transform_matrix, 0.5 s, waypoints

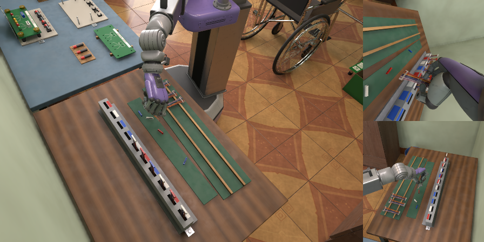R 492 609 933, 52 11 -85, -22 97 -1, 0, tips 18 33 104, 19 61 104, 6 34 82, -8 30 74, -18 31 66. Base. Camera 651 1084 1593, -30 -50 -81, -90 43 7
matrix: -0.824 -0.223 0.521 0.492 -0.197 0.975 0.107 0.609 -0.532 -0.015 -0.847 0.933; gripper: 0.000; thumb: 0.018 0.033 0.104; index: 0.019 0.061 0.104; middle: 0.006 0.034 0.082; ring: -0.008 0.030 0.074; little: -0.018 0.031 0.066
base: 0.000 0.000 0.000

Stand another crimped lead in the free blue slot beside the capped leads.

matrix: -0.421 -0.234 0.876 0.583 -0.112 0.972 0.206 0.614 -0.900 -0.011 -0.435 0.924; thumb: 0.017 0.034 0.104; index: 0.019 0.059 0.103; ring: -0.008 0.030 0.073; little: -0.017 0.031 0.067
